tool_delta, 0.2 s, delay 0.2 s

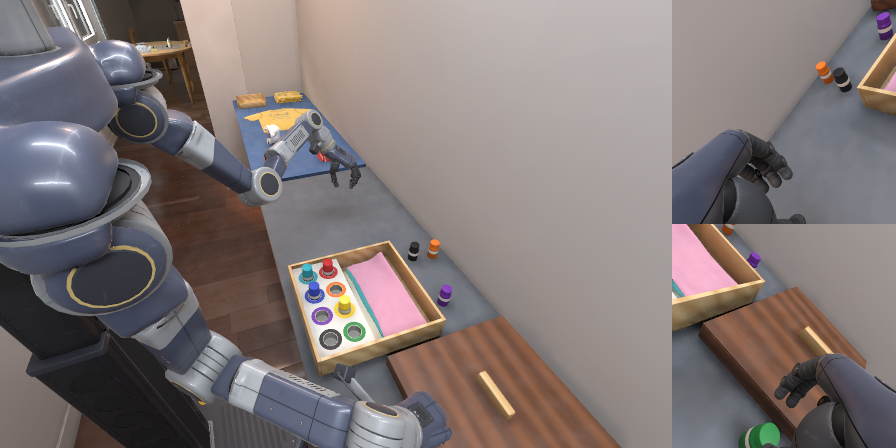R 127 645 208, 0 100 0, 82 0 57, 44, tips 15 17 125, 24 76 126, 6 76 126, -10 40 66, -22 39 59. L 24 573 936, 0 100 0, -100 0 6, 36, tips 15 -22 124, 21 -72 125, 4 -72 125, -13 -72 122, -27 -74 109. Base. Camera 750, 0 63 78, 100 1 0

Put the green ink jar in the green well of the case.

R485496539500499502499t500501500m500499500r500500500l500500500 L500500500500500500501t500500500i500500500m500500500r500500500l500500500 B500500500
